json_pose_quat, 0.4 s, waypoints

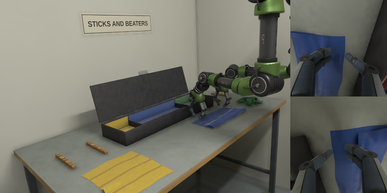R 466 -149 841, 0 0 -100, -100 1 0, 29, tips 0 -24 146, 12 23 147, -12 23 147. L 468 136 842, 0 0 -100, 100 0 0, 30, tips 0 24 145, 12 -23 146, -12 -23 146. Base. Camera -282 1231 1295, 72 -66 -24, -69 -72 -8
{"right": {"position": [0.466, -0.149, 0.841], "rotation": [0.000, 0.704, -0.710, 0.000], "gripper": 0.029, "thumb": [0.000, -0.024, 0.146], "index": [0.012, 0.023, 0.147], "middle": [-0.012, 0.023, 0.147]}, "left": {"position": [0.468, 0.136, 0.842], "rotation": [0.001, -0.708, -0.706, -0.001], "gripper": 0.030, "thumb": [0.000, 0.024, 0.145], "index": [0.012, -0.023, 0.146], "middle": [-0.012, -0.023, 0.146]}, "base": [0.000, 0.000, 0.000]}

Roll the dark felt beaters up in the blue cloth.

{"right": {"position": [0.468, -0.149, 0.815], "rotation": [0.000, 0.703, -0.711, 0.001], "gripper": 0.030, "middle": [-0.012, 0.024, 0.147]}, "left": {"position": [0.469, 0.136, 0.816], "thumb": [0.000, 0.025, 0.145]}}
